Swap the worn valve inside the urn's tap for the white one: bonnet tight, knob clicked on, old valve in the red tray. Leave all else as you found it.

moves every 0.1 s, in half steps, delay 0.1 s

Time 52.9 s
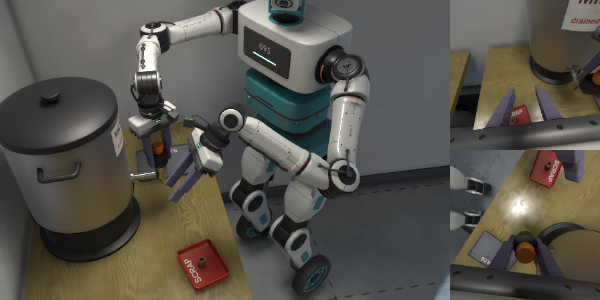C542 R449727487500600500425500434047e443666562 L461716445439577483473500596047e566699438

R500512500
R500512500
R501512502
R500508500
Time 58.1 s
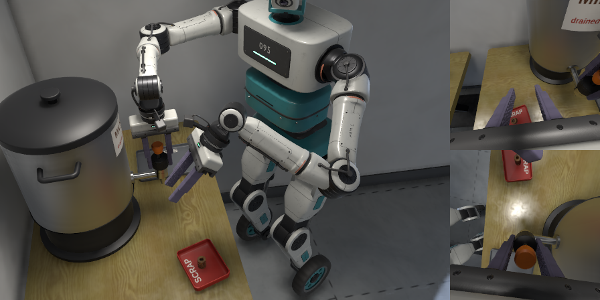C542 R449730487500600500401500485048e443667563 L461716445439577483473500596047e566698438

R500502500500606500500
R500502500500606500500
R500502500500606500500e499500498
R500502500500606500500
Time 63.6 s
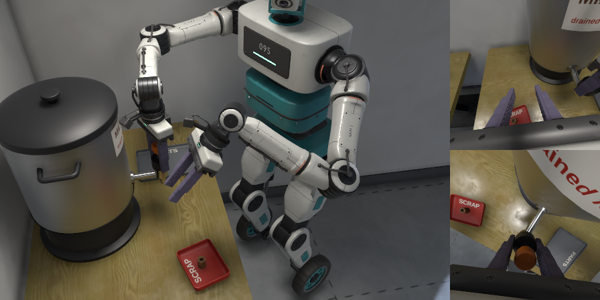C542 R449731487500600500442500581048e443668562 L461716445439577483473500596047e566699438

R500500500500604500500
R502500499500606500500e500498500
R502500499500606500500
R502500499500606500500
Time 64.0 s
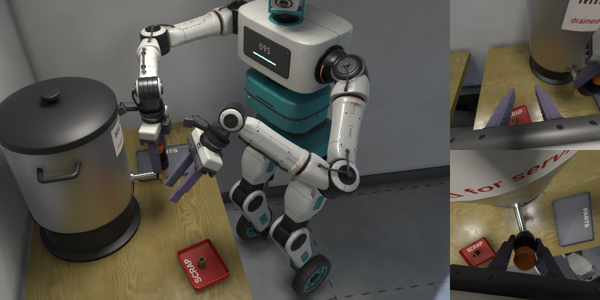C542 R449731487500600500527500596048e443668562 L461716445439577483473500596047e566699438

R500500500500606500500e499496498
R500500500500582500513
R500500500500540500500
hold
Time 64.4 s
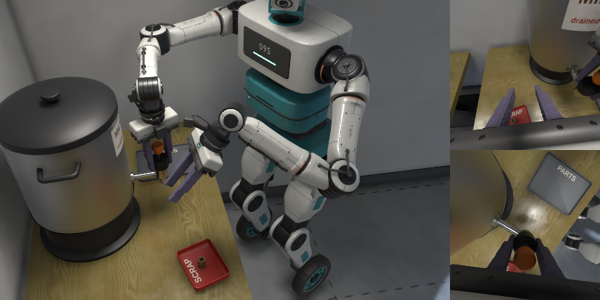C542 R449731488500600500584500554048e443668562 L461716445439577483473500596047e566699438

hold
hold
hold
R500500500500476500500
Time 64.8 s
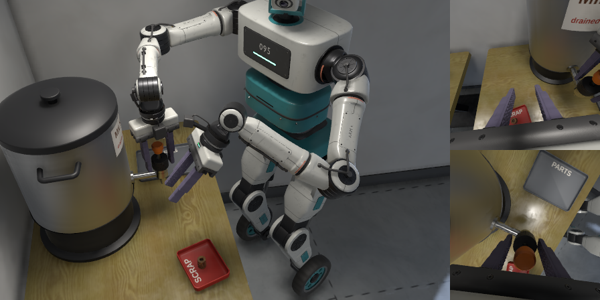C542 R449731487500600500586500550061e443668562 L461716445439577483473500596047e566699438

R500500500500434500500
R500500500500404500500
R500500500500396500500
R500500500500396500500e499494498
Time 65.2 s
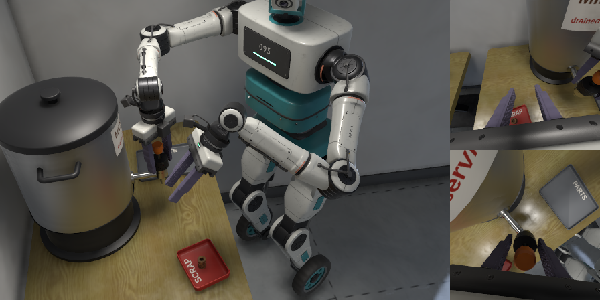C542 R449731487500600500558500582061e443668562 L461716445439577483473500596047e566699438

R500500500500394500500
R500500500500394500500
R501500502500394500500
R500500500500394500500e498496501
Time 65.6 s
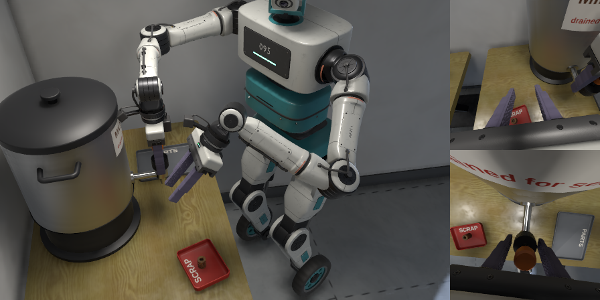C542 R449731487500600500482500598061e443668562 L461716445439577483473500596047e566699438

R500500500500396500500
R500500500500396500500
R500500500500394500500
R500500500500394500500e499494498
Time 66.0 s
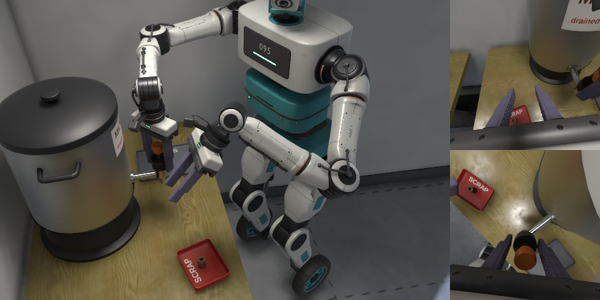C542 R449731488500600500418500557061e443668563 L461716445439577483473500596047e566699438

R500500500500396500500
R500500500501396502500
R500500500501394502500
R500500500500418500460
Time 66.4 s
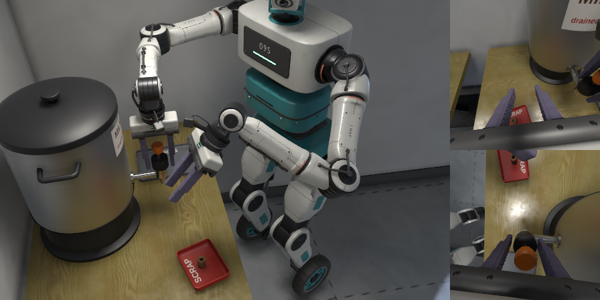C542 R449731488500600500404500471061e443667562 L461716445439577483473500596047e566699438

R500500500500460500460
R500500500500490500460
hold
hold
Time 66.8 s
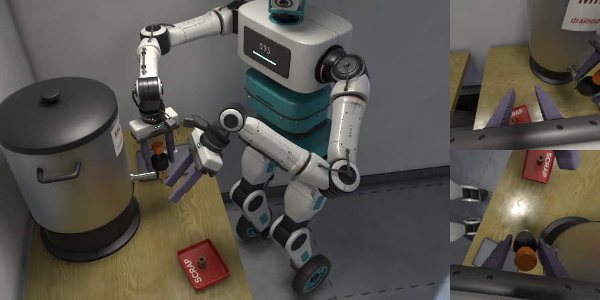C542 R449731488500600500416500446051e443668562 L461716445439577483473500596047e566699438

R500500500500500500490
R500500500500524500490e498494501
R500500500500566500490
R500500500500596500500
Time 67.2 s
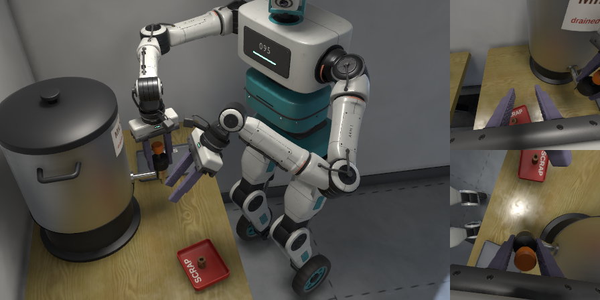C542 R449731487500600500409500458048e443667562 L461716445439577483473500596047e566699438

R500500500500604500500
R500500500500606500500e497498504
R500500500500606500500
R500500500500606500500
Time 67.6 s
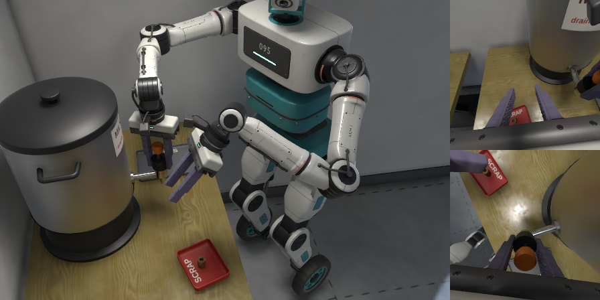C542 R449731487500600500406500535048e443668562 L461716445439577483473500596047e566699438

R500500500500606500500e497498504
R500500500500604500500
R500500500500604500500
R500500500500606500500
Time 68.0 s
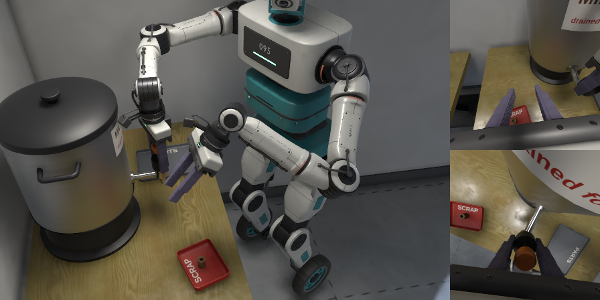C542 R449731487500600500458500591048e443668562 L461716445439577483473500596047e566699438

R500500500500606500500e499496498
R500500500500606500500
R500500500500606500500
R500500500500606500500
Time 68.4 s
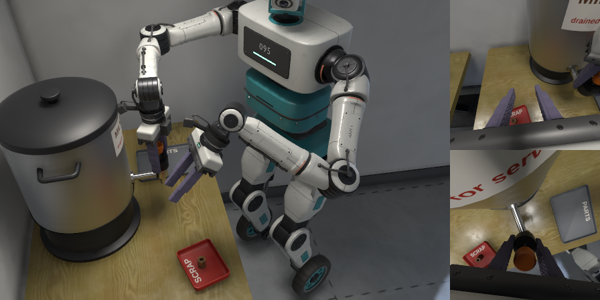C542 R449731487500600500536500593048e443668562 L461716445439577483473500596047e566699438

R500500500500606500500
R500500500500582500500e499496503
R500500500500540500500
hold
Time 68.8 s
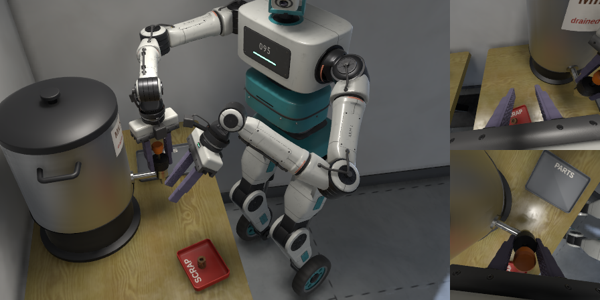C542 R449731487500600500586500552048e443668563 L461716445439577483473500596047e566699438

hold
hold
R500500500500500500513
hold
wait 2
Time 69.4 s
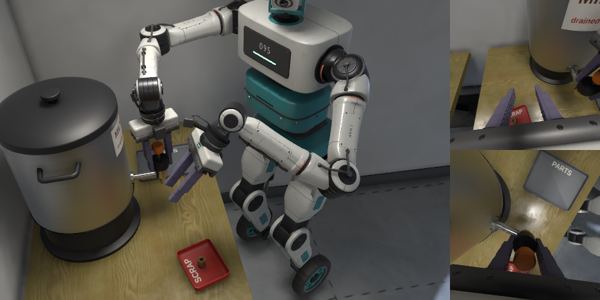C542 R449731487500600500586500550056e443668562 L461716445439577483473500596047e566699438

R500500500500476500500
R500500500500434500500
R500500500500404500500
R500500500500396500500
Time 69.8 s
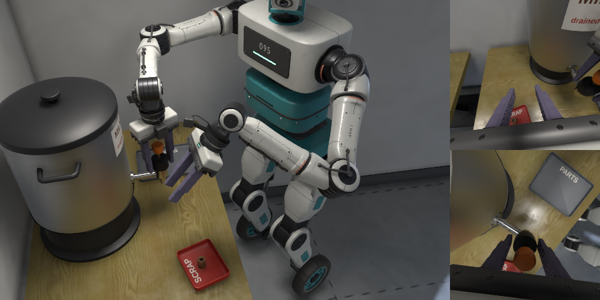C542 R449731487500600500573500569061e443668563 L461716445439577483473500596047e566699438

R500500500500394500500e499494498
R500500500500394500500
R500500500500394500500
R500500500500396500500
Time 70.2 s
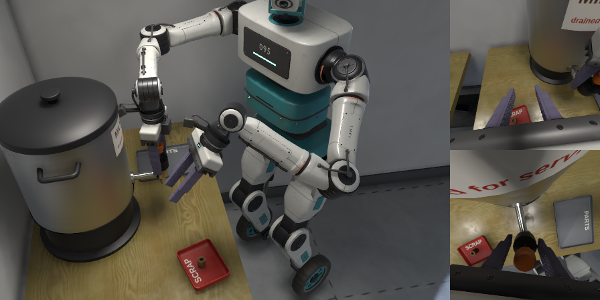C542 R449731487500600500502500600061e443668562 L461716445439577483473500596047e566699438

R502500499500396500500e500494500
R502500499501394502500
R500500500501394502500
R501500502500394500500
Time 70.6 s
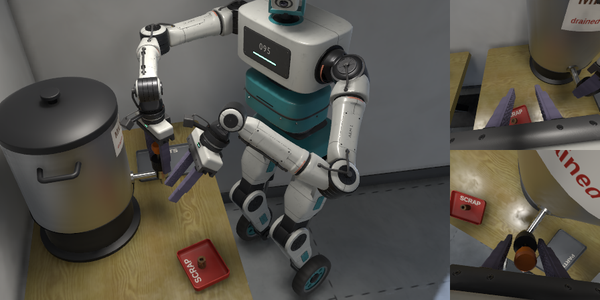C542 R449731487500600500430500572061e443667562 L461716445439577483473500596047e566699438

R498500501500394500500
R498500501500396500500e498494501
R500500500500396500500
R500498500500394500500
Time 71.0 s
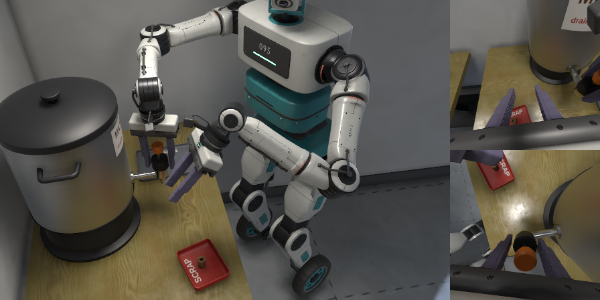C542 R449731488500600500400500501061e443668562 L461716445439577483473500596047e566699438

R500500500500418500460
R500500500500460500460
R500500500500490500460
hold
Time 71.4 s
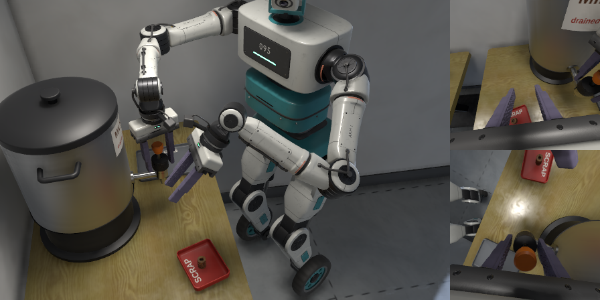C542 R449731488500600500416500446061e443668562 L461716445439577483473500596047e566699438

hold
R502500499500500500460
R502500499500500500490
R502500499500500500490
R502500499500524500490
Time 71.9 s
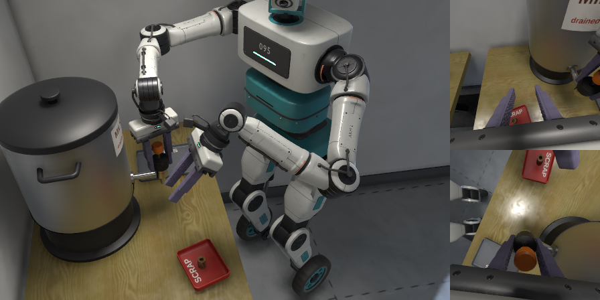C542 R449731488500600500416500446047e443668562 L461716445439577483473500596047e566699438

R500500500500566500500e498496501
R500502500500596500500
R500502500500604500500
R500502500500606500500e498498501
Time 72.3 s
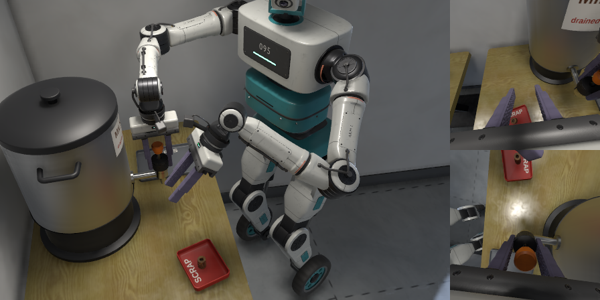C542 R449731488500600500401500485047e443668562 L461716445439577483473500596047e566699438

R500502500500606500500
R500502500500606500500
R500502500500606500500
R500502500500606500500e498496501
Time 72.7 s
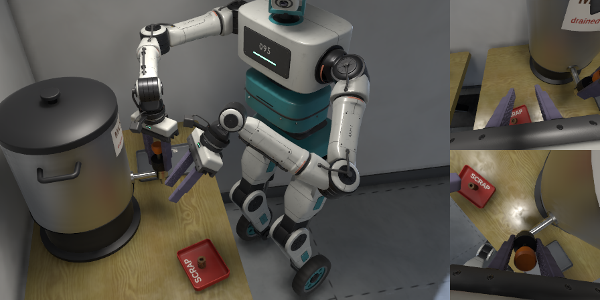C542 R449731488500600500420500560047e443668562 L461716445439577483473500596047e566699438

R500502500500604500500
R500502500500604500500
R500502500500606500500
R500502500500606500500
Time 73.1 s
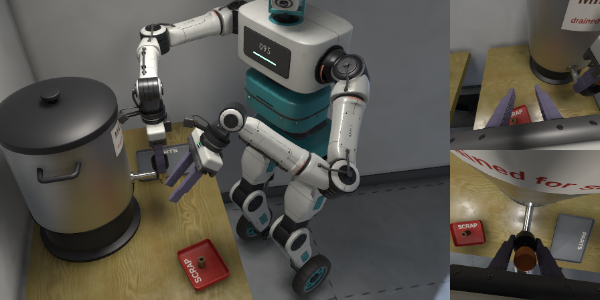C542 R449731487500600500477500597047e443668562 L461716445439577483473500596047e566699438

R500502500500606500500e499500503
R500502500500606500500
R500502500500606500500
R500502500500582500500
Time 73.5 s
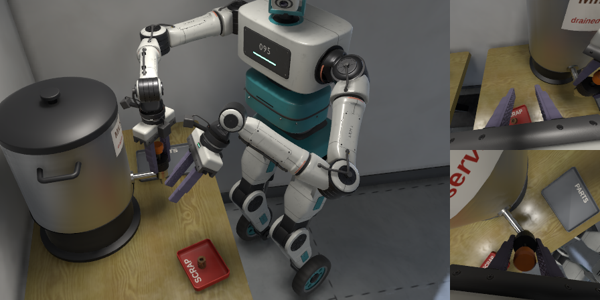C542 R449731487500600500562500579047e443668562 L461716445439577483473500596047e566699438

R500500500500540500500
hold
hold
R500500500500500500514
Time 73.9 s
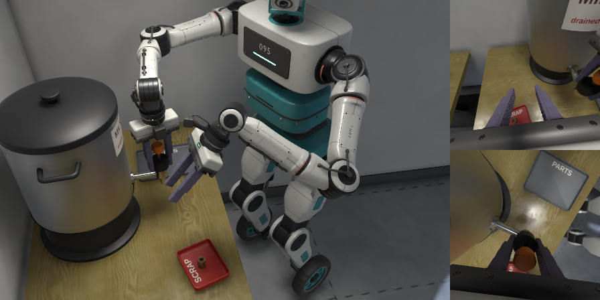C542 R449732487500600500586500550047e443669562 L461716445439577483473500596047e566699438

hold
hold
hold
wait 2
R500500500500492500500
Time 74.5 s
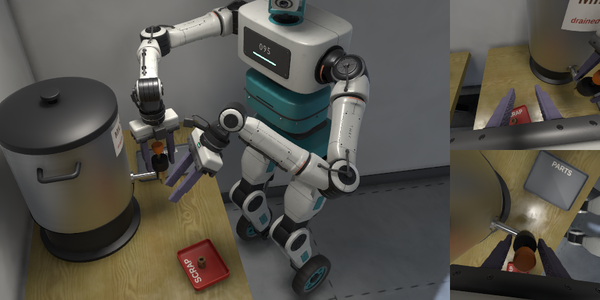C542 R449732487500600500586500550061e443669562 L461716445439577483473500596047e566699438

R500500500500456500500e499496503
R500500500500416500500
R500500500500398500500
R500500500500396500500e499492498
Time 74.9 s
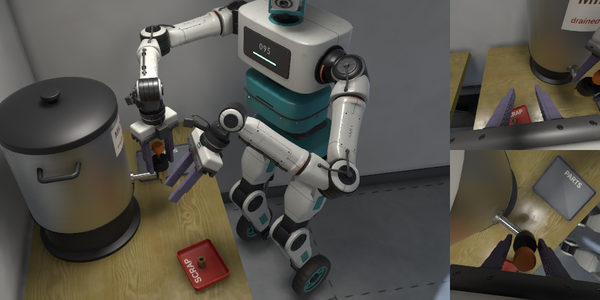C542 R449732487500600500566500575061e443669562 L461716445439577483473500596047e566699438

R500500500500394500500
R500500500500394500500
R500500500500396500500
R500500500500396500500
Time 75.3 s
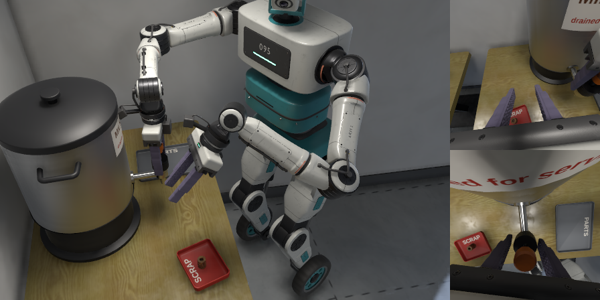C542 R449732487500600500492500600061e443668562 L461716445439577483473500596047e566699438

R500500500500394500500e499492498
R500500500500394500500
R500498500500394500500
R500500500501394502500
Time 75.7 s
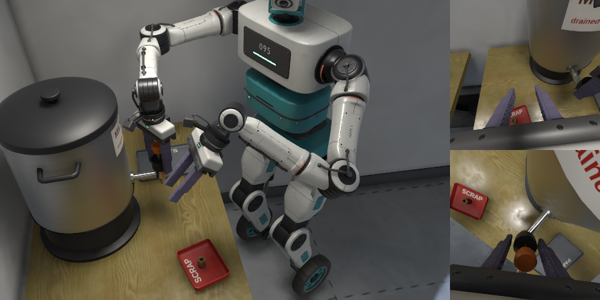C542 R449732487500600500424500564061e443667562 L461716445439577483473500596047e566699438

R500500500501396502500
R500500500500396500500e499496498
R500500500500394500500
R500500500500402500460
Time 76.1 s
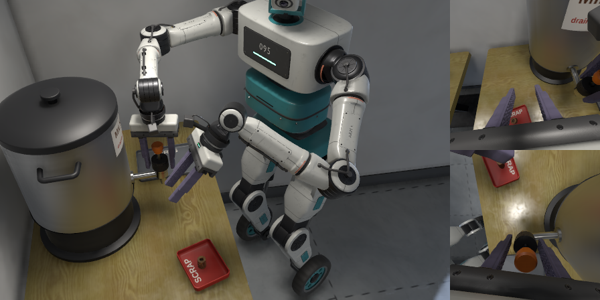C542 R449732487500600500400500491061e443668562 L461716445439577483473500596047e566699438

R500502500500438500460
R500500500500478500460
hold
R500500500500500500490
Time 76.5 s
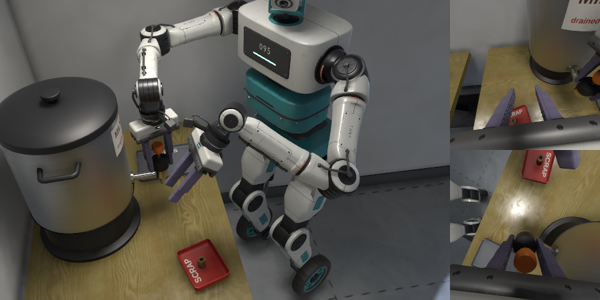C542 R449732487500600500416500446048e443668562 L461716445439577483473500596047e566699438

R500500500500500500490
R500500500500508500490
R500500500500544500500e498494501
R500500500500582500500
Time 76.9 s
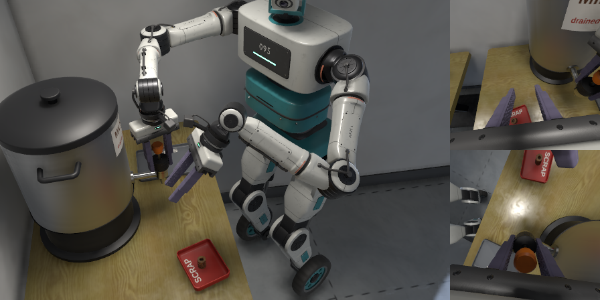C542 R449732487500600500412500452047e443668562 L461716445439577483473500596047e566699438

R500500500500598500500
R501500502500600500500
R501500502500602500500e498498501
R501500502500602500500
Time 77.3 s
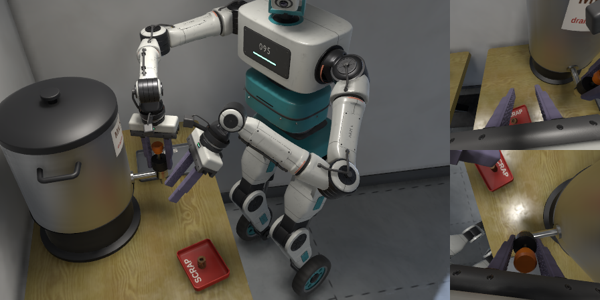C542 R449732487500600500402500522047e443668562 L461716445439577483473500596047e566699438

R501500502500602500500
R503500501500602500500
R503500501500602500500e499498503
R503500501500602500500
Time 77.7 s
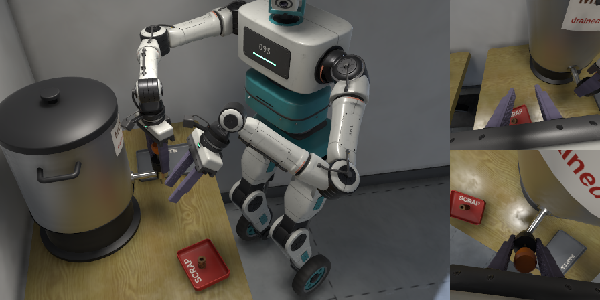C542 R448732487500600500445500584047e443669562 L461716445439577483473500596047e566699438

R503500501500602500500
R503500501500598500500
R502500499500584500500e500496500
R502500499500568500500
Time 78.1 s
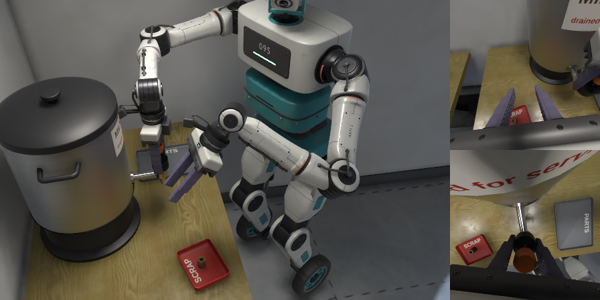C542 R448732487500600500516500599047e443669562 L461716445439577483473500596047e566699438

R502500499500558500500
R502500499500556500500
R502500499500558500500
R502500499500560500500
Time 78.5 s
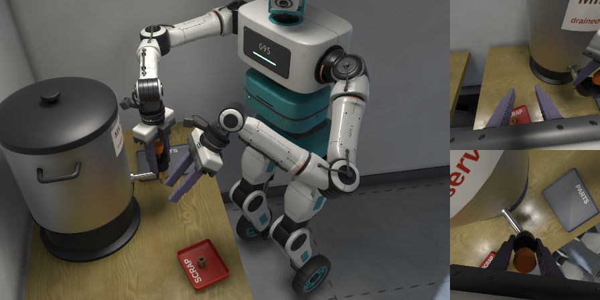C542 R448732488500600500557500582047e443669562 L461716445439577483473500596047e566699438

R502500499500562500500
R502500499500560500500e500496500
R500500500500544500500
hold
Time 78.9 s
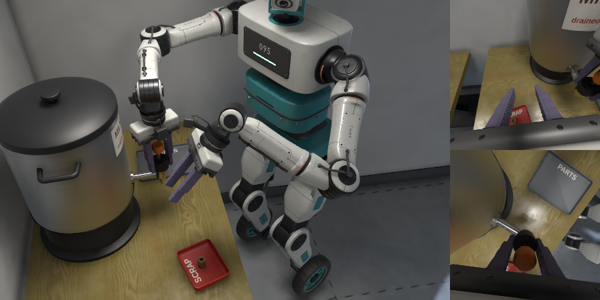C542 R449732487500600500583500556049e443669562 L461716445439577483473500596047e566699438

hold
hold
R499500503500506500522
hold
hold
